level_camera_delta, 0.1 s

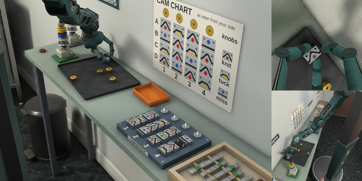R -140 703 1525, 47 86 22, 75 -25 -61, 28, tips 0 -23 153, 18 10 153, -20 12 153. Base. Camera 729, -1 50 87, 100 1 0

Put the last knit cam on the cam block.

R501500500500500500484t500508496i489494494m511494494 B500500500
